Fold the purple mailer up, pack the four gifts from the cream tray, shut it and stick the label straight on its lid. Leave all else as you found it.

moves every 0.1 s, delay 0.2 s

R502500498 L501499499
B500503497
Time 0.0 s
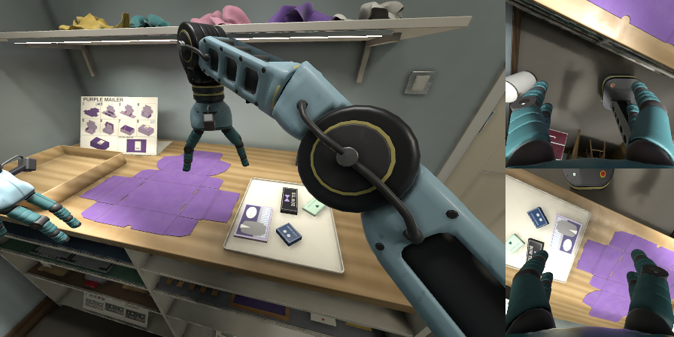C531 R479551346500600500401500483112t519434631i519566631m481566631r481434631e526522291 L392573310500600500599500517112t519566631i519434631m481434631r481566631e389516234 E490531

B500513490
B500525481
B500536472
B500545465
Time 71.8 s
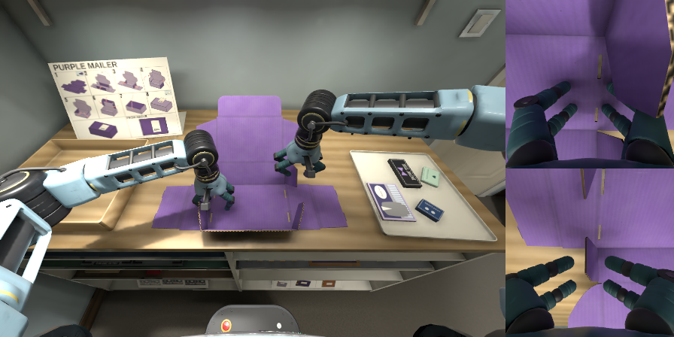C548 R532606341499599514400500498035t519475611i519525611m481526611r481474611e594533292 L472623324500600500400500498048t518531630i519466630m481473630r481527630e403568291 E500549

R495520500t500503499i500497499m500497499r500503499 Li500498501m500492501r500508501
R495518500t500504498i500495497m500494497r500506497
R495516500t500506496i500492494m500491494r500509494 Lm500494501
R494511500i500492495m500491495 Lt500506501
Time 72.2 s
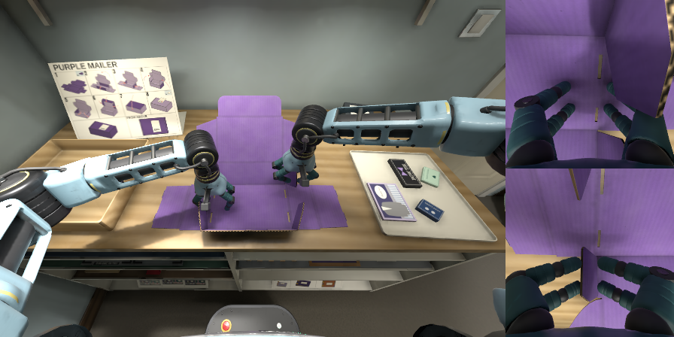C548 R531614340500599514400500499017t519483609i519517609m481518609r481483609e592536294 L472623324500600500400500498048t518531630i519466630m481470630r481530630e403568291 E500549

R494506500t500505498i500493497m500493496r500507496 Lm500494501
R494502500t500504499i500495498m500495498r500505498 Li500497501r500506501
R494500500t500504499i500495499m500495499r500504499
R495500500t500504499i500496499m500494498r500505499
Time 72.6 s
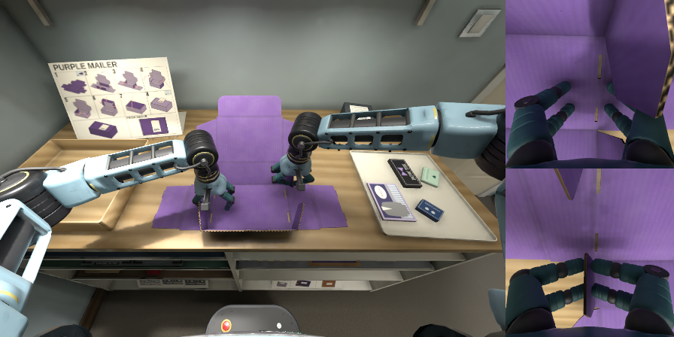C548 R530617340500599514400500499003t519489605i519508604m481509604r481492604e591538295 L472623324500600500400500498048t518531630i519466631m481469630r481530630e403568291 E500549

R495500500t500504499i500495499m500493498r500506498
Rt500504499i500495498m500493497r500507497
R497502500t500504498i500494496m500493496r500507495
R498505496t500505497i500493495m500493495r500508494
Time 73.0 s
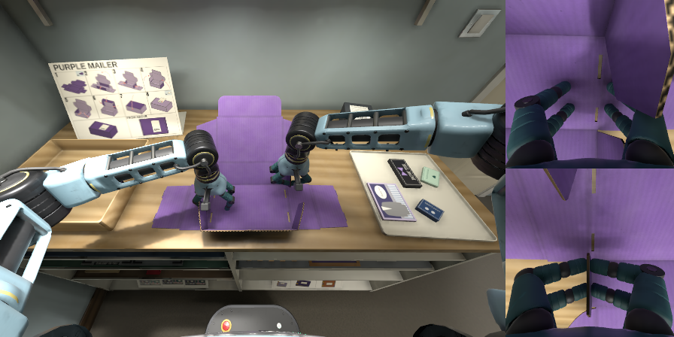C548 R528617340500599514400500499000t519492606i519506605m481507605r481493605e590538296 L472623325500600500400500498048t518531630i519466631m481469630r481530630e403568291 E500549

R498509492r500509494
R498513489m500492495r500509494 Lr500506501
R499516488i500492493m500492495
R499519488t500505496i500491492
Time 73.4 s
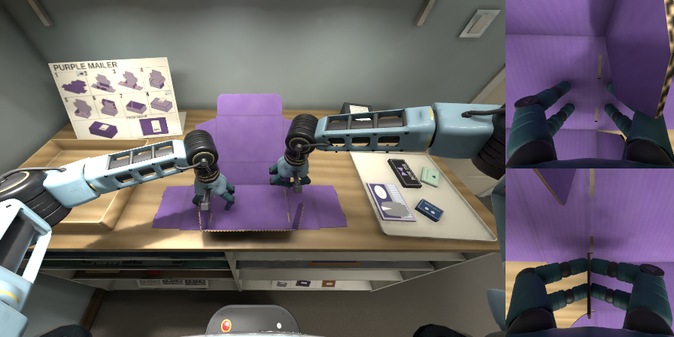C548 R528618339500599515400500499000t519492606i519506605m481506604r481493603e590538296 L472623325500600500400500498048t518531630i519466631m481469630r481531630e403568291 E500549

R499522489i500492494r500508498 Lt500498501i500500501m500503501r500498501
R499524491m500493499 Lt500507501i500497501m500495501r500506501
R500525493
R499524496495499500500
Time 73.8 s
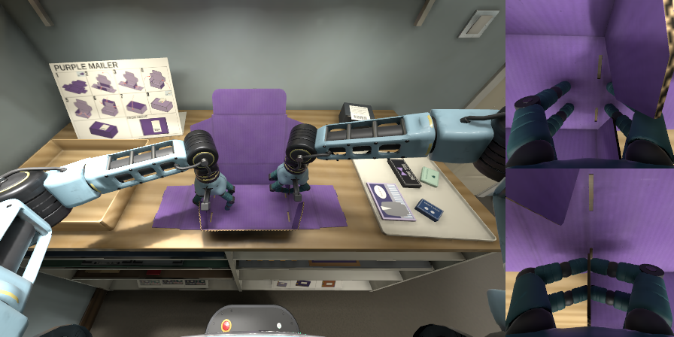C548 R528622336500599516400500499000t519493606i519506605m481506601r481493601e591539297 L472623325500600501400500498048t518530630i519466631m481468631r481530631e403568292 E500549

R499522499492499500500
hold
R499512502
hold
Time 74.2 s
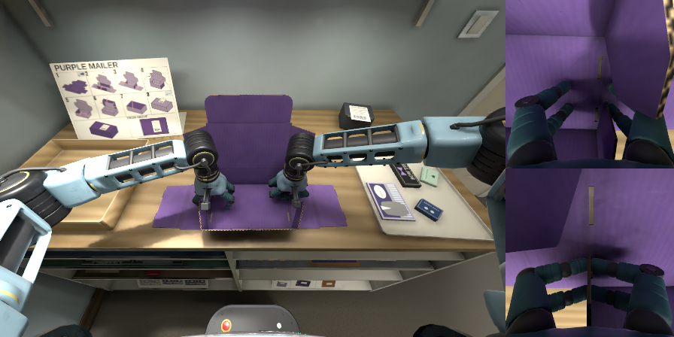C548 R528627334500599513400500499000t519493606i519506605m481506601r481493601e590541297 L472623325501600501400501497050t518532630i519466631m481467631r481532631e403569292 E500549

Ri500491493
R499508503
hold
L498508499
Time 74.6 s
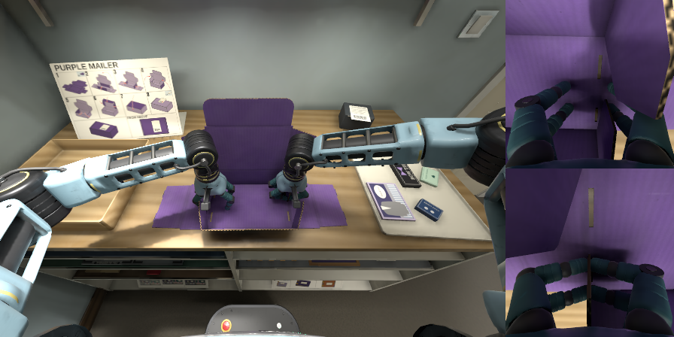C548 R527627334500599512400500499000t519493606i519506606m481506601r481493601e590542298 L472623325501600501400501497050t518532630i519466631m481467631r481532631e403569292 E500549

L497503498
L496497497t500490499i500511499m500515498r500485498
L496492496t500477495i500528493m500532491r500469491
L497486496t500468489i500542483m500545480r500456481
L497482495t500475489i500536481m500536479r500463479
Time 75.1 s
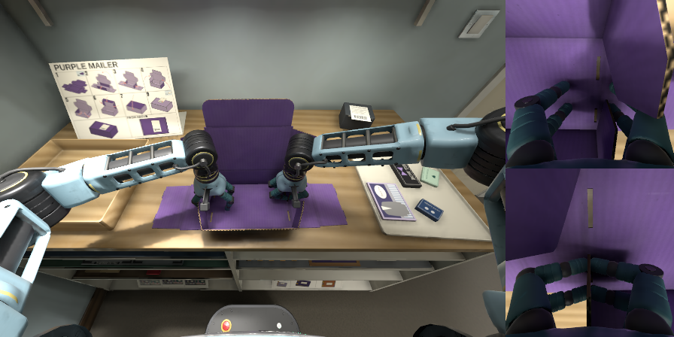C548 R527628334500599512400500499000t519492606i519506606m481506601r481493601e590542297 L472623324500600500400500498051t518533631i519466631m481467631r481532631e402568291 E500549

L497480495t500483493i500526485m500525485r500474485
L497481494t500486495i500517491m500526485r500473484
L497484495m500526484
L497490497t500486493m500527482
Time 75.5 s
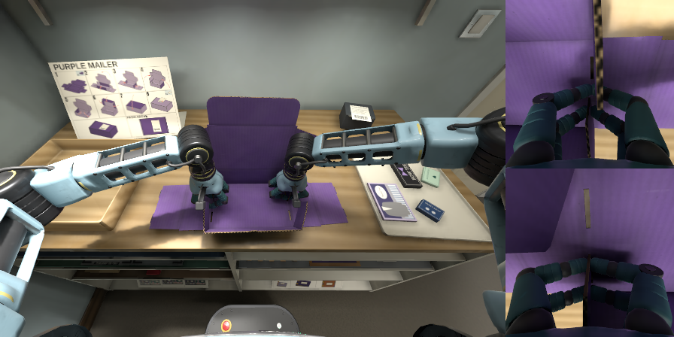C548 R528627334499599512400500499000t519492606i519506606m481506601r481493601e591542297 L470618322500600501400500498000t518507624i519497621m481494624r481507624e401566290 E500549

L497495499i500518489r500473482
L497498500i500519488r500474481
L497500500
Rr500509497 L497500500m500528480r500474481
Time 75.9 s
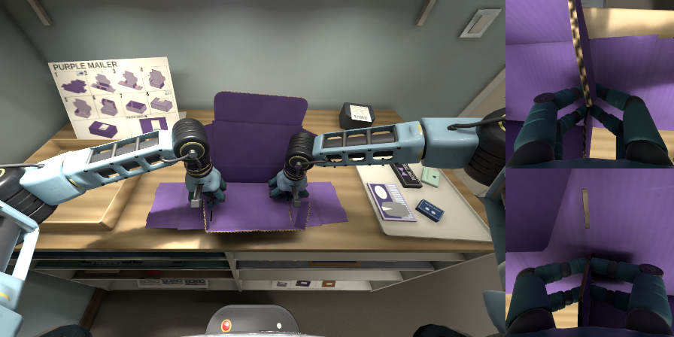C548 R528627334499599511400499499000t519492606i519506606m481506601r481492602e591542296 L469614321500600500400500498000t518506625i519496624m481493627r481506626e400565290 E500549

hold
L498500499
L498500499
L498500500
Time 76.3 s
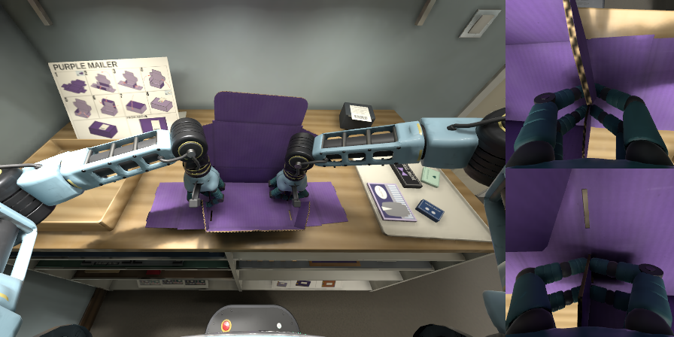C548 R528627334499599511400499499000t519492606i519506606m481505601r481492602e591542296 L469614321500600500400500498000t518506625i519496624m481493627r481506626e399565289 E500549

L498500500
hold
L499501501
L500505504
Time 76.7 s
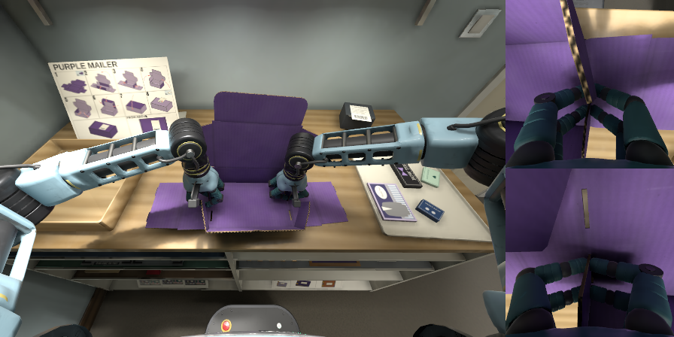C548 R528627334499599511400499499000t519492606i519506606m481505601r481492602e591542296 L468614321500600500400500498000t518506625i519496624m481493627r481506626e399565289 E500549

L500508506
L500510507
L500510507
L501510506e501500501
